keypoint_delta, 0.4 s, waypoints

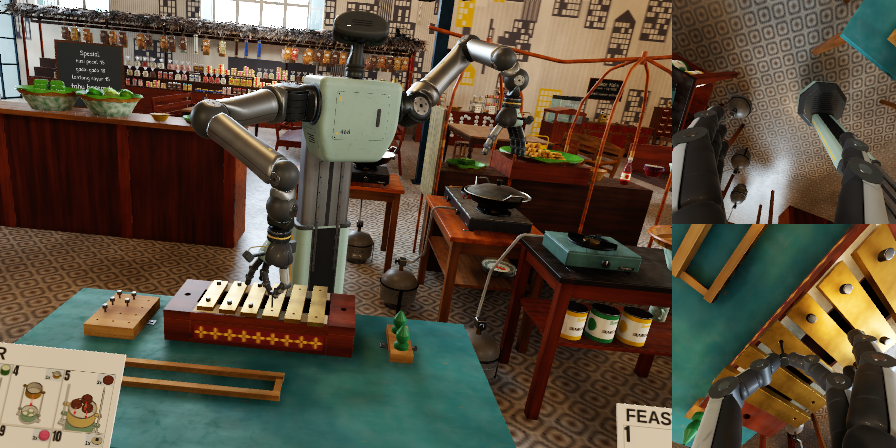R -115 557 1115, -6 100 6, -71 -8 70, 5, tips 0 -12 143, 23 78 145, 0 11 145, -23 78 145. L 593 213 1628, 0 100 0, -91 0 -42, 126, tips 0 76 145, 23 -74 147, 0 -74 147, -23 -74 147. Base. Camera 1517, 3 31 95, 100 -9 0

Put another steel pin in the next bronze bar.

R500502501497500502505501495t500526484i500500500m500461473r500500500 L498498502 B500500500
